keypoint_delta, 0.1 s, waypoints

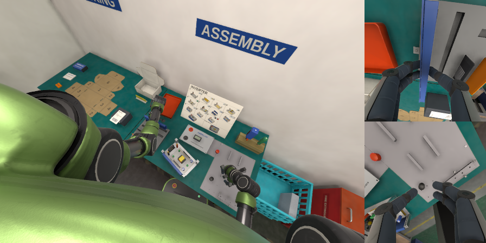R 259 866 103, 0 100 1, 38 0 -93, 30, tips 0 -24 145, 12 23 146, -12 23 147. L -215 921 512, -14 98 17, -49 8 -87, 7, tips 0 11 144, 12 -13 146, -12 -13 146. Base. Camera 1015, 0 87 49, 100 0 0

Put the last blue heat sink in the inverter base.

R500500500499500504502500495t500500500i500500500m500500500 L536464495501498519483495510t500476486i500522489m500522489 B500500500
